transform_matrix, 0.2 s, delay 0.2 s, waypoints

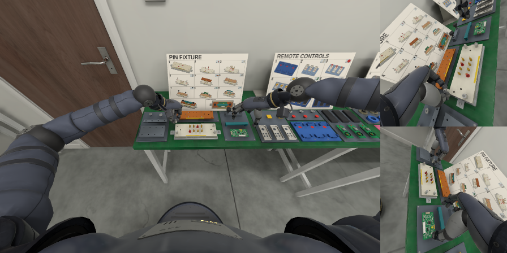R 498 -243 916, 0 0 -100, 56 83 0, 74, tips 15 2 125, 23 91 125, 7 91 125, -10 40 66, -22 39 59. L 533 69 879, 0 1 -100, -72 69 0, 1, tips 15 -34 124, 16 -56 125, 7 -45 63, -10 -43 56, -22 -42 51. Base. Head 0 52. Camera 125 -1 1347, 62 0 -79, 0 -100 0
right matrix: -0.826 0.564 0.001 0.498 0.564 0.826 0.001 -0.243 0.000 0.001 -1.000 0.916; gripper: 0.074; thumb: 0.015 0.002 0.125; index: 0.023 0.091 0.125; middle: 0.007 0.091 0.125; ring: -0.010 0.040 0.066; little: -0.022 0.039 0.059
left matrix: -0.694 -0.720 0.000 0.533 -0.720 0.694 0.006 0.069 -0.004 0.004 -1.000 0.879; gripper: 0.001; thumb: 0.015 -0.034 0.124; index: 0.016 -0.056 0.125; middle: 0.007 -0.045 0.063; ring: -0.010 -0.043 0.056; little: -0.022 -0.042 0.051
base: 0.000 0.000 0.000
head: 0.000 0.908

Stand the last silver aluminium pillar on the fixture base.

right matrix: -0.826 0.564 0.000 0.498 0.564 0.826 0.005 -0.242 0.003 0.004 -1.000 0.917; thumb: 0.015 0.002 0.124; middle: 0.006 0.091 0.125; little: -0.021 0.039 0.059
left matrix: -0.695 -0.719 -0.001 0.531 -0.719 0.695 0.004 0.065 -0.002 0.003 -1.000 0.858; gripper: 0.000; thumb: 0.016 -0.043 0.121; index: 0.018 -0.047 0.122; little: -0.021 -0.041 0.052
head: -0.002 0.908
